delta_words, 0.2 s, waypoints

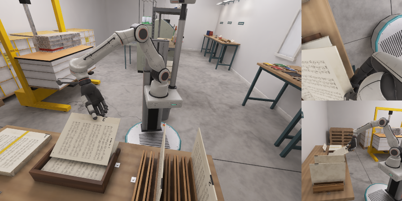R -268 463 569, 51 32 -79, 0 93 38, 0, tips 21 57 176, 28 76 178, 5 75 177, -17 67 171, -39 73 155. Camera 616, 3 51 86, 100 -5 0

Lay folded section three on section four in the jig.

R right 1 down 45 away 5 tipnear 3 cw 1 tipleft 1t501530488i499479491m501493496r500500500l500501500
